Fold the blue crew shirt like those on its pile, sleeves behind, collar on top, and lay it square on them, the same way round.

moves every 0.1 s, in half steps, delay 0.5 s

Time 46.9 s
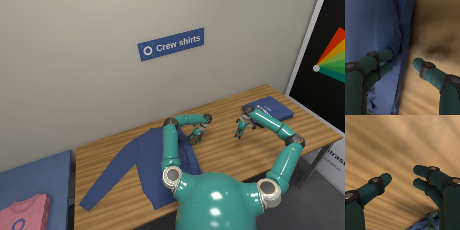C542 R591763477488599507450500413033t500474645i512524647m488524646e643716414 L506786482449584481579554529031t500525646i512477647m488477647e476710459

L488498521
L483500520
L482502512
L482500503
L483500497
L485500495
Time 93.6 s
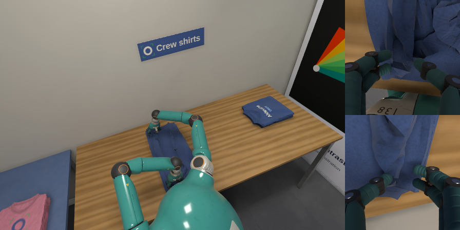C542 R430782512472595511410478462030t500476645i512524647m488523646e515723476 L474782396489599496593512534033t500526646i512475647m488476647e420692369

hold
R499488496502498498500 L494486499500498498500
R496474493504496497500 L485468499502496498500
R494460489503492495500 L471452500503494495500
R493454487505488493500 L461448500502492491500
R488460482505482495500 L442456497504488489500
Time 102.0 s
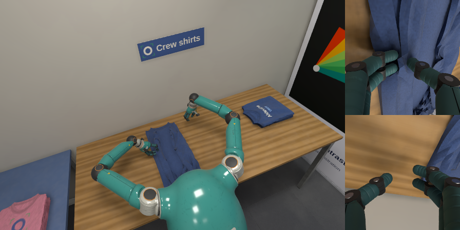C542 R508763529484597520421500439030t500476645i512524647m488523646e574718470 L438786467554582520577442528012t500515645i512486647m488486647e377722389

Lt500494499i500506499m500507499
Lt500498499i500507499m500508499
Li500508499
Lt500494498i500504499m500505498
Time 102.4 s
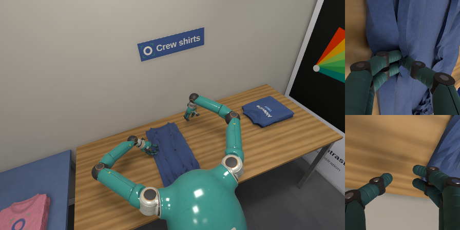C542 R508763529484597520421500439030t500476645i512524647m488523646e574718470 L439787468554582520577442528002t500510646i512491647m488491647e378721390

L502500500t500481491i500512494m500513493
Lt500469483i500520488m500522487
Lt500462475i500527483m500528482
Lt500464476m500528483
hold
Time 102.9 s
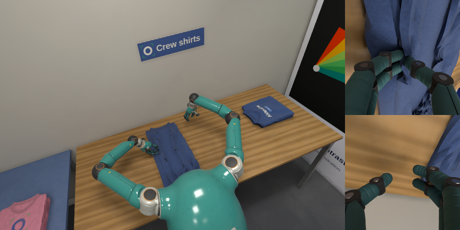C542 R508763529484597520421500439030t500476645i512524647m488523646e574718470 L439787468554582520577442528000t500511647i512494648m488494649e378722390

hold
L500494500499498504500
L502488502498498509500
L507480503495500515500
L511474504492500522500
L515474505489500527500i500525485
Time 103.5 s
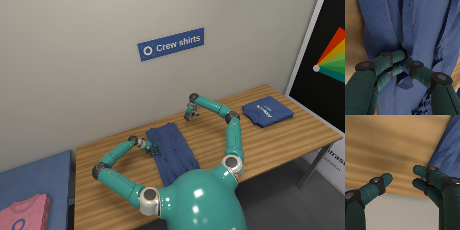C542 R508763529484597520421500439030t500476645i512524647m488523646e574718470 L440787468554582520577442528000t500508646i512495647m488495647e378722390

L520478506487500529500
L522482508489500529500
L522488506491500526500
L517492505494500520500
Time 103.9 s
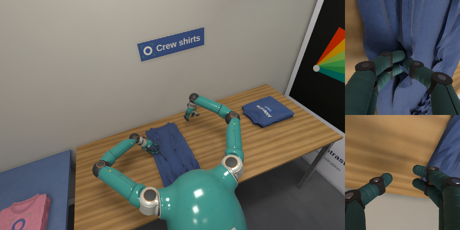C542 R508763529484597520421500439030t500476645i512524647m488523646e574718470 L440784468547586518581450530000t500508646i512495647m488495647e379719392

L513496504495500515500
L507498503
hold
hold
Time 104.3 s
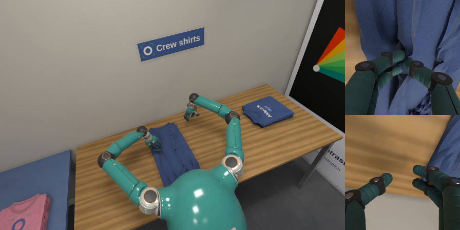C542 R508763529484597520421500439030t500476645i512524647m488523646e574718470 L444780469528595510589470533000t500508646i512496647m488495647e387711400

hold
hold
hold
hold
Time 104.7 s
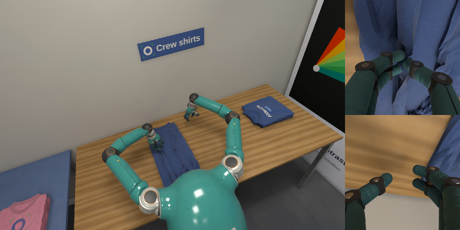C542 R508763529484597520421500439030t500476645i512524647m488523646e574718470 L446779470520598507592479534000t500508646i512496647m488495647e393708405

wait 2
L504500501499500504500
L509500502496500509500
L513502504495500515500
L517504505494500520500
L522506506490500522500
L524508509491500526500
L524512509491500528500
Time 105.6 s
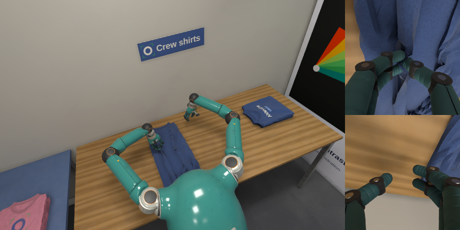C542 R508763529484597520421500439030t500476645i512524647m488523646e574718470 L446779470518598507592481534000t500508646i512496647m488495647e394707407

L526514507491500526500e571492541
L524518508489500527500
L524522508489500527500
L524526508491500524500
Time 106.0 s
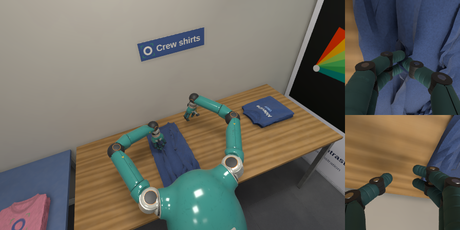C542 R508763529484597520421500439030t500476645i512524647m488523646e574718470 L450780471503600501594497535000t500508646i512496647m488495647e405705415

L520526506494500522500
L515520505495500517500
L511514502496500511500
L506508501
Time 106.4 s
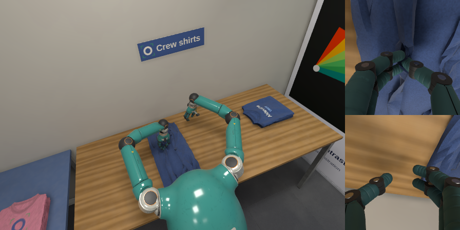C542 R508763529484597520421500439030t500476645i512524647m488523646e574718470 L454783473486599494593516534000t500507646i512496647m488495647e416705421

hold
hold
hold
Lt500470480i500522487m500524486
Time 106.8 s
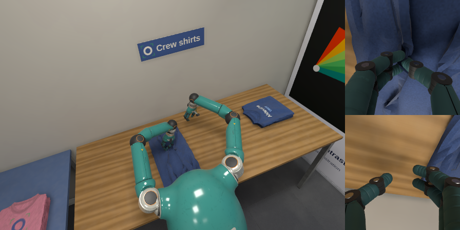C542 R508763529484597520421500439030t500476645i512524647m488523646e574718470 L458788474470595489589532533000t500507646i512496647m488495647e429709427

L502502502t500487491i500507494m500508493
Lt500508498i500489499m500490498
Lt500516500i500483500m500484499
L500498500t500518501i500481501m500483501
L502494502t500513501i500488501m500488501
L504490501t500504500i500496500m500495500
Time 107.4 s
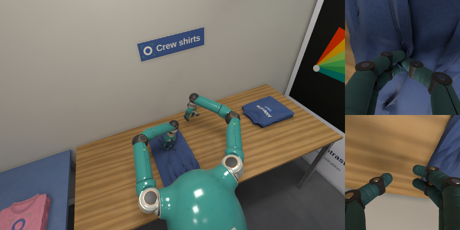C542 R508763529484597520421500439030t500476645i512524647m488523646e574718470 L458789474468594488588534533000t500507646i512496647m488495647e431709428

L509486502m500499500
L509478504i500501500m500501500
L509474504
L505482503
